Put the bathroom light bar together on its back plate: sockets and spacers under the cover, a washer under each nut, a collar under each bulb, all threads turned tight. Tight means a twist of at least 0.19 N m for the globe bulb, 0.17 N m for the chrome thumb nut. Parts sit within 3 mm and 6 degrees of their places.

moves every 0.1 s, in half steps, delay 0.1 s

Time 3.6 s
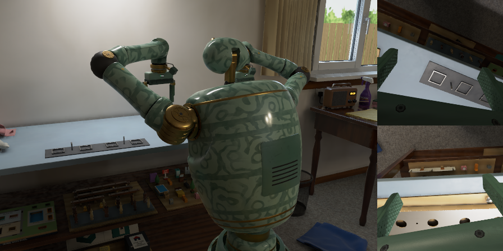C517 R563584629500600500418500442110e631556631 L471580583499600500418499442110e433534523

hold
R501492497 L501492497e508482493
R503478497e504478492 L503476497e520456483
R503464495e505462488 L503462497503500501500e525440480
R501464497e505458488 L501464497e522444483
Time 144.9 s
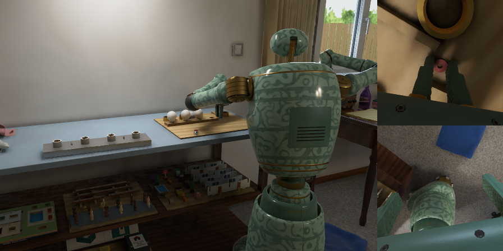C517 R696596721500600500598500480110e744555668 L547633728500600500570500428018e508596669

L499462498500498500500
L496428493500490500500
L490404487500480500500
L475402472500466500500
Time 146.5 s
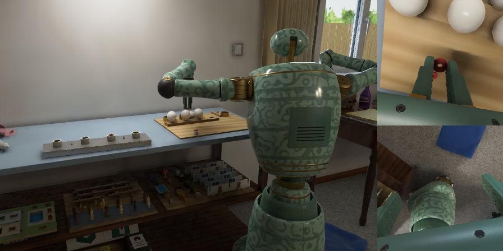C517 R696596721500600500598500480110e744555668 L497608677500600501584499554018e479568611

L408500407498436501500
L410500407498434501500
L411498408498434501500
L411498410498436501500e530490430
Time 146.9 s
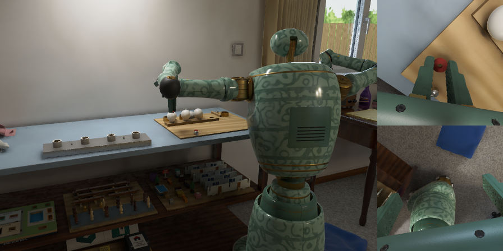C517 R696596721500600500598500480110e744555668 L480608660500600500554500584018e483563588

L411500410500436500500e530494440
L409500409500436500500e528492449
L409498409499436503500e524490461
L409500409499436503500e520490471
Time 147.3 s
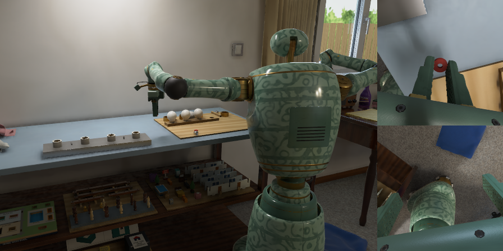C517 R696596721500600500598500480110e744555668 L461608640501600500509500600018e490561574

L409500411498436501500e515490481
L411500410498442501500e506496492
L412506412499448503500e500502500
L427528428499464503500e495514506
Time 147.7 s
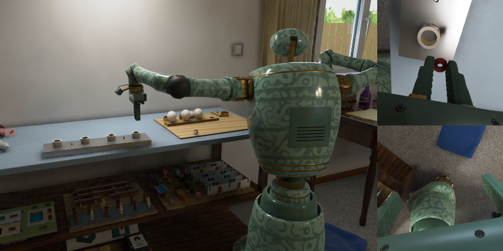C517 R696596721500600500598500480110e744555668 L442608620501600500463501593018e493559570

L446550448498478501500
L468558470
L486552490501498502500
L496532501
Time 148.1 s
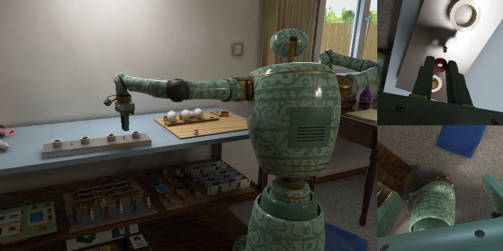C517 R696596721500600500598500480110e744555669 L429619607501600499445501583018e492563571

L501514502
L500506500
L500504500
hold
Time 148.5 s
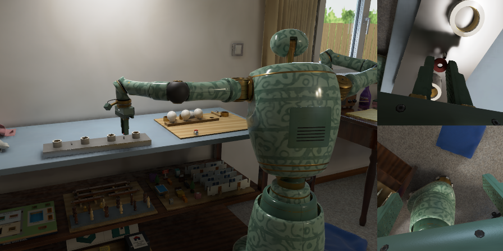C517 R696596721500600500598500480110e744555669 L429622607500600500445500584018e492565571

hold
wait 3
L498500501
L494504500498500501500
L492506500
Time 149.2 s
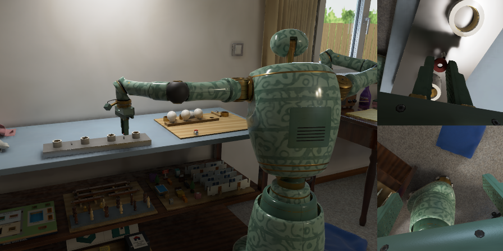C517 R696596721500600500598500480110e744555669 L429622608500600500445500584018e491565571

L494508500
L496508499
L497510499
L500512500
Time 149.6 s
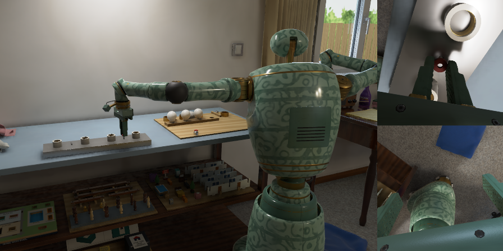C517 R696596721500600500598500480110e744555669 L427624608500600499445501584018e490566573

L500510500
L500510500
L500510500
L500510500
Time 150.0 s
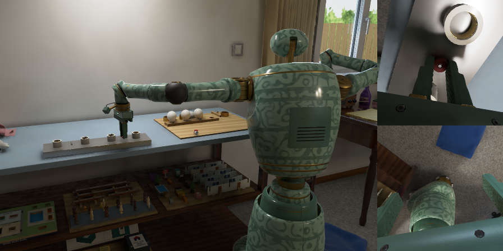C517 R696596721500600500598500480110e744555669 L427627608500600499445501584018e490566573

L500508500
hold
hold
L500502500500500500513
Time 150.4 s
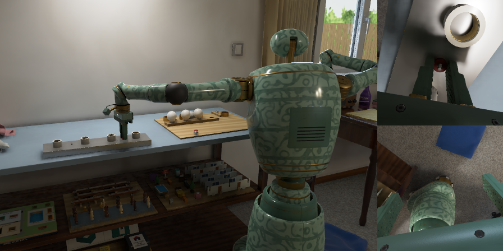C517 R696596721500600500598500480110e744555669 L427628608500600499445501584018e490567573

hold
hold
L501500497
hold
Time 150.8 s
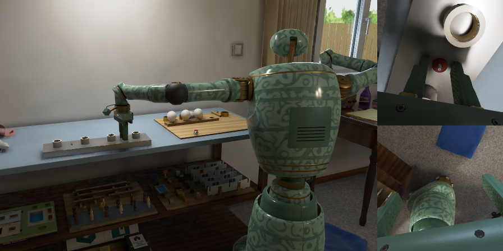C517 R696596721500600500598500480110e744555669 L427628608500600499445501584031e490567573

hold
hold
hold
L500482500
L503462503e501494497
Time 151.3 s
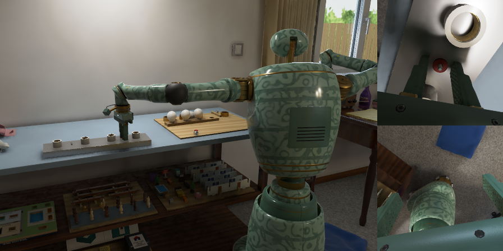C517 R696596721500600500598500480110e744555669 L427628608500600499445501584031e490567573

L516436518e505484494
L531422539e505470496
L554436565500502500500e501468502
L572458589499502498505e498474507
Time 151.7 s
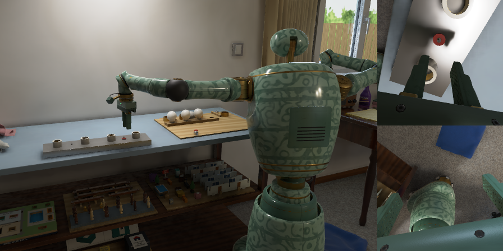C517 R696596721500600500598500480110e744555669 L431616612499600499445500584031e491563572

L581480598499502498500e491482518
L582494602499502498500e487490525
L585500605
L585502603501502497500
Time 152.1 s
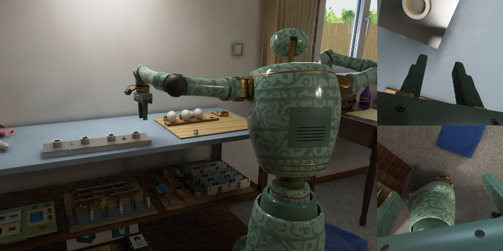C517 R696596721500600500598500480110e744555669 L449611635499600498447501585036e490559575

L584502602501504497500
L585500603
L585500605
L585500603500502500500
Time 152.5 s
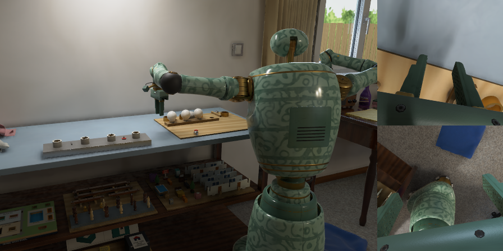C517 R696596721500600500598500480110e744555668 L466611658499600499448501585036e485558586

L584500602
L582500602501502497500
L582500602501502497500
L582500602e500550621
